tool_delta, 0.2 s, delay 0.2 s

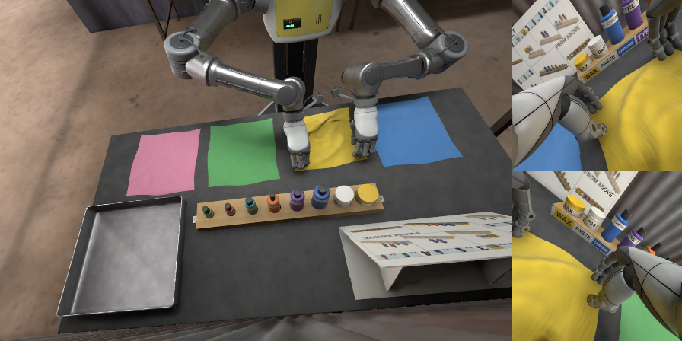R 66 742 459, 0 100 -1, 7 -1 -100, 30, tips 15 28 134, 24 73 135, 7 74 135, -11 74 131. L 251 742 488, 0 100 -2, -7 2 100, 30, tips 15 -28 134, 25 -73 135, 6 -74 135, -11 -75 132. Base. Camera 759, -11 86 49, 99 12 0

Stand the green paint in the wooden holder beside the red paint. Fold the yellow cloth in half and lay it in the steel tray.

R500507502500500500499t500500500i500499500m500500500r500501500 L500492502500500500499t500499500i500500500m500500500r500501500
